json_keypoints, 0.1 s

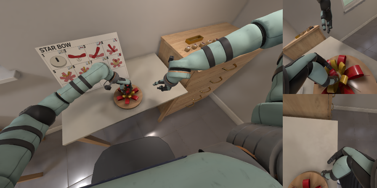R 420 -190 130, 49 56 -67, -24 -65 -72, 14, tips 13 20 105, 13 58 105, 5 36 62. L 468 -25 57, -24 -5 -97, -21 98 0, 11, tips 13 -22 104, 13 -55 105, 5 -38 53. Base. Camera 133 -19 552, 51 -15 -84, -23 -97 3
{"right": {"points": [361.2, -256.9, 210.3, 424.6, -178.9, 142.6, 416.3, -200.9, 118.0], "thumb": [12.5, 20.4, 104.9], "index": [12.7, 57.6, 105.0], "middle": [4.9, 36.5, 62.3]}, "left": {"points": [497.1, -18.7, 173.5, 464.6, -9.9, 57.2, 471.1, -40.7, 57.4], "thumb": [13.1, -22.1, 104.2], "index": [13.1, -54.5, 105.3], "middle": [5.5, -37.7, 53.1]}, "base": [0.0, 0.0, 0.000]}

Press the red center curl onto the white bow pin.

{"right": {"points": [361.2, -257.1, 210.2, 424.6, -178.9, 142.6, 416.2, -201.1, 117.8], "thumb": [12.6, 20.3, 105.0], "index": [12.6, 57.2, 105.0], "middle": [4.8, 36.5, 62.5]}, "left": {"points": [497.1, -18.7, 173.3, 464.1, -7.5, 57.0, 471.6, -43.1, 57.1], "thumb": [13.0, -18.6, 104.4], "index": [13.0, -57.9, 105.6], "middle": [5.5, -37.8, 53.0]}, "base": [0.1, 0.0, 0.000]}
